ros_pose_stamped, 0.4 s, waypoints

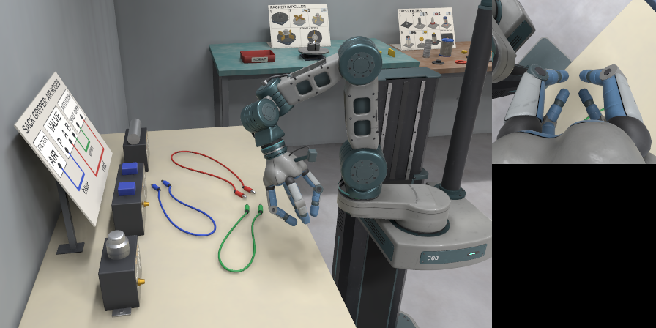R 96 -338 122, 37 34 -86, 3 -94 -35, 34, tips 0 -27 157, 27 0 158, 0 27 158, -27 0 158. Base. Camera 1026 -643 747, -88 16 -45, 18 98 0
pose: {position: {x: 0.0964, y: -0.3379, z: 0.1216}, orientation: {x: -0.965, y: 0.018, z: -0.190, w: 0.178}}
gripper: {position: 0.0341}
thumb: {thumb_x: 0.0000, thumb_y: -0.0265, thumb_z: 0.1574}
index: {index_x: 0.0269, index_y: 0.0000, index_z: 0.1575}
middle: {middle_x: 0.0000, middle_y: 0.0265, middle_z: 0.1576}
ring: {ring_x: -0.0265, ring_y: 0.0000, ring_z: 0.1576}
base: {forward: 0.0000, left: 0.0000, turn_left: 0.000}

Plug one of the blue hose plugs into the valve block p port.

pose: {position: {x: 0.0333, y: -0.3875, z: 0.1188}, orientation: {x: -0.900, y: 0.327, z: -0.262, w: 0.117}}
gripper: {position: 0.0339}
thumb: {thumb_x: 0.0000, thumb_y: -0.0264, thumb_z: 0.1568}
index: {index_x: 0.0270, index_y: 0.0000, index_z: 0.1569}
middle: {middle_x: 0.0000, middle_y: 0.0264, middle_z: 0.1580}
ring: {ring_x: -0.0264, ring_y: 0.0000, ring_z: 0.1580}
base: {forward: -0.0001, left: 0.0000, turn_left: 0.000}
